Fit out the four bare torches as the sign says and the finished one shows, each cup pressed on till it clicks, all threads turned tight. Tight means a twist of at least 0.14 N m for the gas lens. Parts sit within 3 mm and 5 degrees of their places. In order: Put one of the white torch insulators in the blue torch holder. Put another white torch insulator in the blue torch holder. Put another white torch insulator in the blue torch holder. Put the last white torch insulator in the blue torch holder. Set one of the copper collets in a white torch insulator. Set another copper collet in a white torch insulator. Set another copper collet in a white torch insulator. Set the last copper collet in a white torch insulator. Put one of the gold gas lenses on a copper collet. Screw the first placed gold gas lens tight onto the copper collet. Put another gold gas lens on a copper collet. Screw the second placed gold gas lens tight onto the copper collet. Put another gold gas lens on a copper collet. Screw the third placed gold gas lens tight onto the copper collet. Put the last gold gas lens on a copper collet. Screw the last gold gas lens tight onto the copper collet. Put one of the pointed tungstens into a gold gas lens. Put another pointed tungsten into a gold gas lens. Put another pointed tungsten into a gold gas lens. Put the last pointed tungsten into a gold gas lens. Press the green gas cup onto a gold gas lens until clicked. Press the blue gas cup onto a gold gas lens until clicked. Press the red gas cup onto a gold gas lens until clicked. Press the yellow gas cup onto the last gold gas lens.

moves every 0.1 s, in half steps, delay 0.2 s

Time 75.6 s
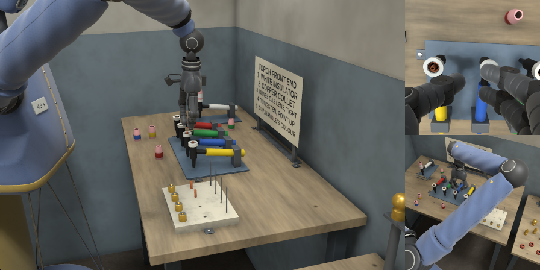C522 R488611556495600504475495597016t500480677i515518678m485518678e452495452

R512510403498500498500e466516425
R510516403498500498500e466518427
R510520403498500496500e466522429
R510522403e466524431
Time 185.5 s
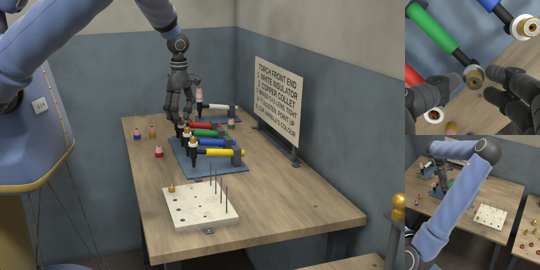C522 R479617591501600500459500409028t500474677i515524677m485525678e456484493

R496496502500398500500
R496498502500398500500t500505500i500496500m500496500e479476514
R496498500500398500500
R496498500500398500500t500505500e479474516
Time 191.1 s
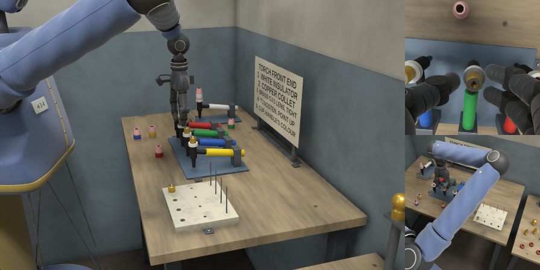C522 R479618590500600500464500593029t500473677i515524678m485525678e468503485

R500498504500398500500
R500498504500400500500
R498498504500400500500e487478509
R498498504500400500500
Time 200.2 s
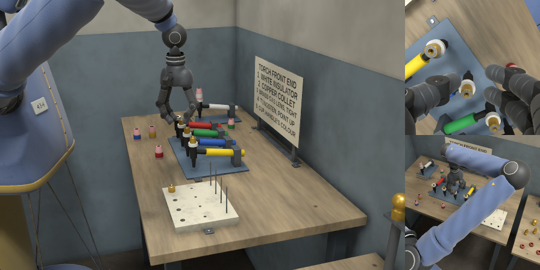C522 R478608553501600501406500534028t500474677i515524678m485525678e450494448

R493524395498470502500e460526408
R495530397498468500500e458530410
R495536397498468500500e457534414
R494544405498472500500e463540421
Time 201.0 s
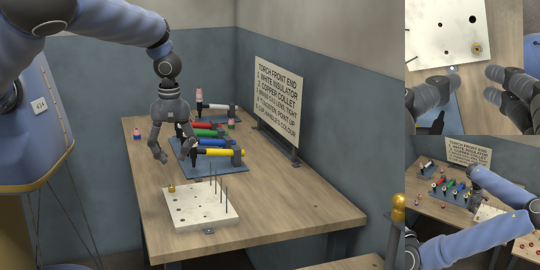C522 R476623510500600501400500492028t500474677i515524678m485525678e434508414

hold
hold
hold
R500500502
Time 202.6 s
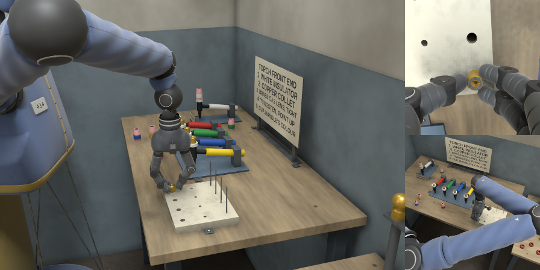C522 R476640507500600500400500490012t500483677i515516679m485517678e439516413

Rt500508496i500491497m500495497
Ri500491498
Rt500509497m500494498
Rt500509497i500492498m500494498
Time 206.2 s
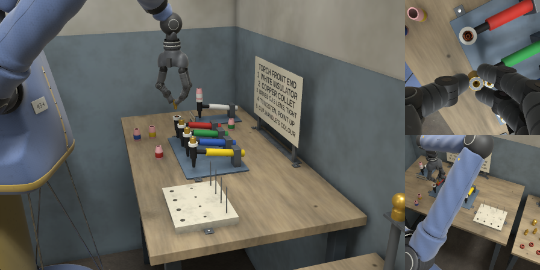C522 R473602601500600499598500481007t500485676i515515678m485515677e449475501

R496512520t500510496i500489495m500492497
Rt500507498i500491497m500494498
hold
Rt500508497i500492497
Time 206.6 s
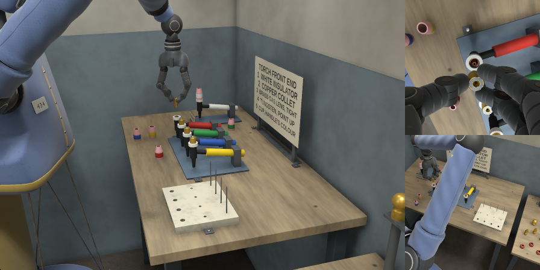C522 R472605611500600500600500491007t500485676i515514678m485515677e451477510

R498500502
R498516504502500496500
R497532506504500494500
R496538504503500494500
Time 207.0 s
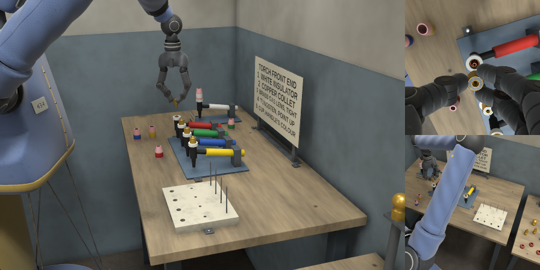C522 R472605611500600500600500491008t500484676i515514678m485514677e451477510

R496536504502500496500
R496532504
R498526502
R498518500
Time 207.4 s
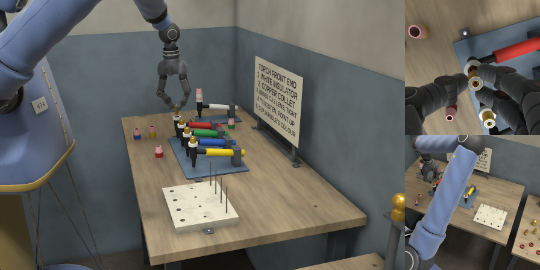C522 R472612612503600502600497491008t500484676i515514678m485514677e454480510

R498512500
R498506502
hold
Rt500510496i500491496
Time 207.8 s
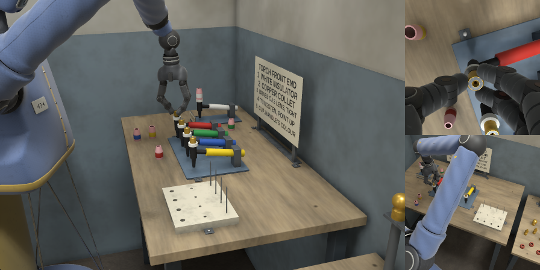C522 R472617612503600503600497491008t500484676i515515678m485514677e456483510

Rt500511495i500489495m500492497
Rt500513495i500488495m500491497
R500498502498510504500
R502496502495526508500t500512495
R502496502496556506500e513518507
R502496502498584502500
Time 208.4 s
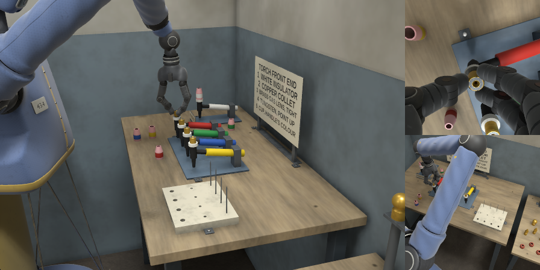C522 R472617612503600502599498488007t500485676i515514678m485514677e456484511

R500496502500598500500
R500496502500602500500
R502496502500602500500e523532494
R500496502498602498500
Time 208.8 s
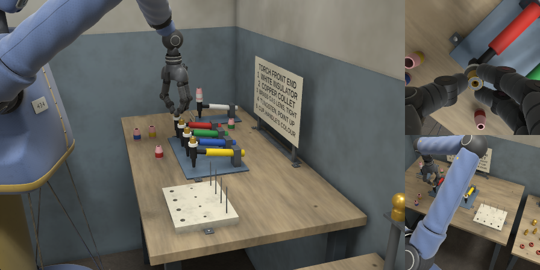C522 R472617612500600500573501432007t500484676i515514678m485513677e462491510

R500496502498600498500i500491496m500493497
R500496500500600500500
R500496500500602500500
R500496500498600500500e516528495
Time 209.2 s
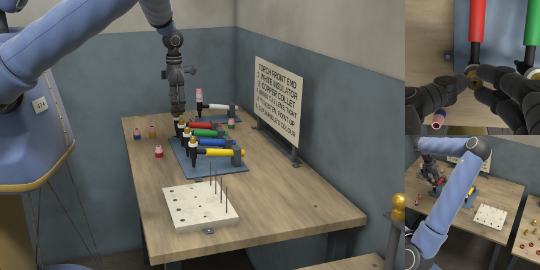C522 R473617613500600500516500401007t500484676i515513677m485513677e465495509

R500496500498600500500
R498496500498600498500
R498496498500600498500
R498496498500600500500e515526493
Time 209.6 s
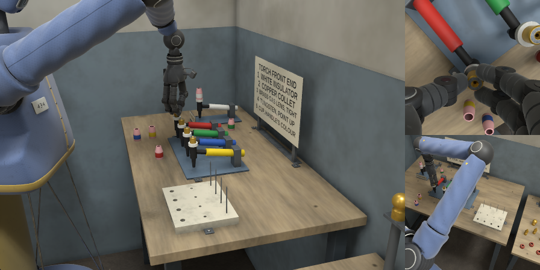C522 R473617612500600500437500422007t500484676i515513677m485513677e470504507

R498496498500600500500
R496496500498600500500
R496496500498600500500
R496496500500594500500e508518499
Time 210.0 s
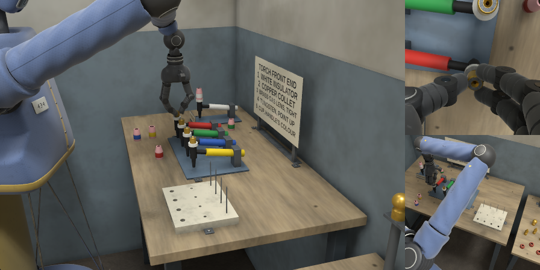C522 R474617612500600501401500485007t500484676i515513677m485513677e473510505

R496496500500590500500e492484499
R496496500500590500500e492484501
R494496499498594500500
R494496501500594500500e510522497
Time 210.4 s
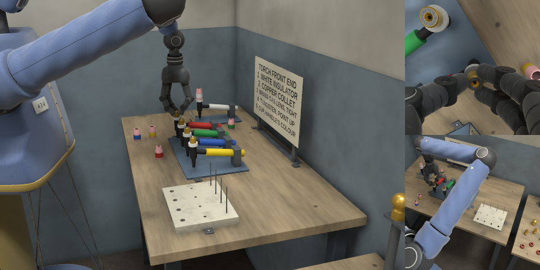C522 R474617611500600500415500552007t500484676i515513677m485514677e473509505

R496496502500590500500e496492500
R494496501500588500500e494486501
R494496501500592500500
R496496504500594500500t500514494i500489496m500491496e510522497
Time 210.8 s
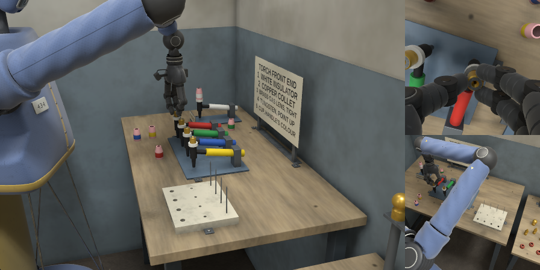C522 R473617611500600500459500591007t500484676i515514677m485514677e473510504

R496496504500592500500e496494504
R496496504500590500500t500513494i500490496e492484503
R496496504500590500500t500506498i500495499m500496499
R496498504500592500500t500499500i500501500m500501500e510522499
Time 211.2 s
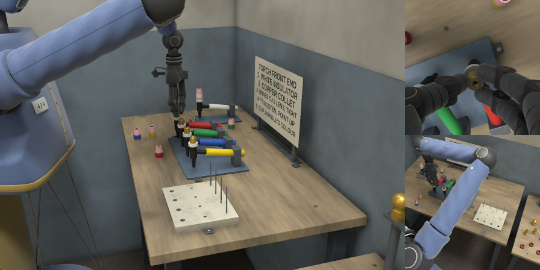C522 R473617611500600500533500594007t500484676i515514678m485513677e473509505

R498496504500560500500t500498500i500502500m500502500
R498496502500486500500t500497500i500503500m500503500
R500498502500426500500t500497500i500504500m500504500
R500498500500404500500t500493500i500509500m500508500e490478503
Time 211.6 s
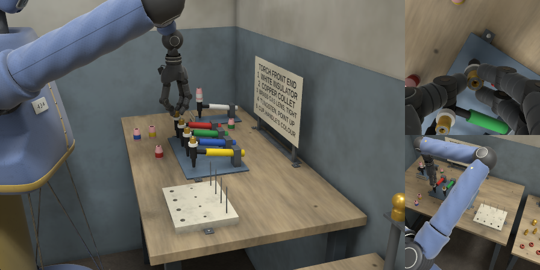C522 R472617611500600500575500566010t500482677i515515678m485515677e474511505

R500498500500402500500m500508501
R500498502500402500500e486474503
R502500502500402500500
R500496502500402500500t500499500m500501500
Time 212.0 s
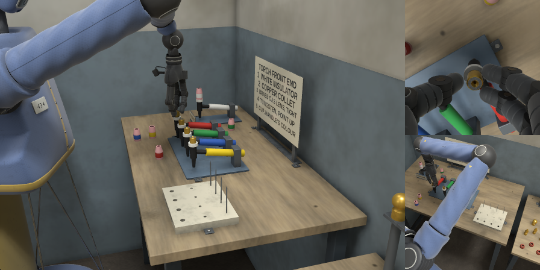C522 R473617611500600500513500599025t500475677i515523678m485523678e471506505

R500498502500402500500e486472505
R500498502500402500500
R500498504500402500500
R500498504500402500500e483474507
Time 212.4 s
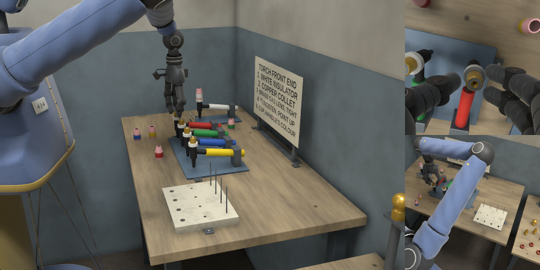C522 R473617611500600500452500588028t500474677i515525678m485524678e468501506

R500496504500402500500
R498498504500402500500e481472508
R498498504500402500500
R498498504500400500500e479472510
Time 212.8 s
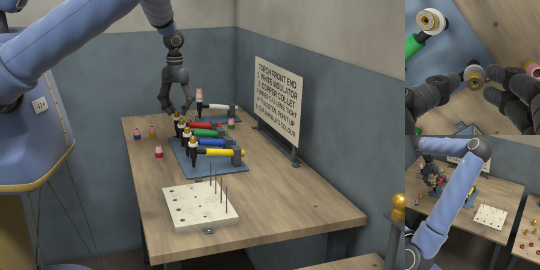C522 R473617612500600500403500524028t500474677i515525678m485524678e463493509

R498498504500398500500
R498498504500398500500e477470512
R498498504500398500500
R498498504500398502500e477470514
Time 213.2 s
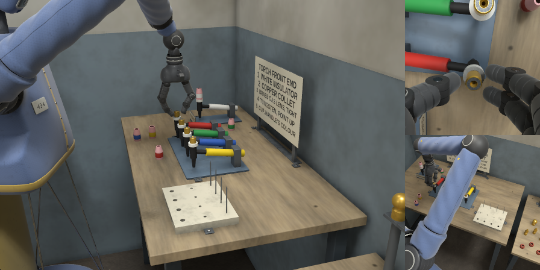C522 R473617612500600500408500461028t500474677i515525678m485524678e460488511

R496498502500398502500
R496496502502398500500e473470514
R496498502502398500500
R496498502500398500500
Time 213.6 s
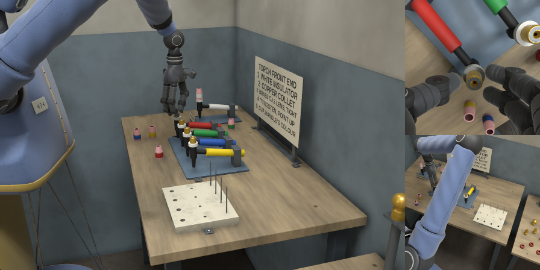C522 R473617612500600500469500405028t500474677i515525678m485524678e452479515

R496498502500398500500t500501500i500499500m500499500e470472522
R496498502500398500500t500505500i500495500m500495500
R496498500500398500500
R498498500502398500500t500505500i500495500m500495500e470474520
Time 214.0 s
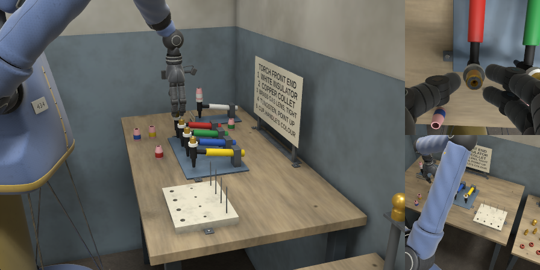C522 R473617612500600500534500406028t500474677i515525678m485524678e447474518

R498496500502398502500t500505500i500495500m500495500
R496496500500398500500t500505500i500495500m500495500
R498498500500398500500t500505500i500495500m500495500
R498498500500406500500t500500499i500495500m500495500e468478525
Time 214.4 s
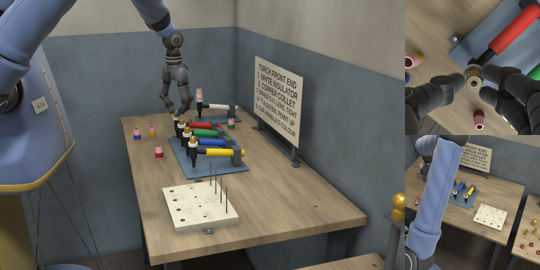C522 R472617612500600500593500464015t500481677i515518678m485518678e438467524

R500498498500440500500t500499500i500495500m500500499
Rt500505498i500498499m500498499
Rt500511497i500494497m500495498
Rt500513496i500493497m500493498
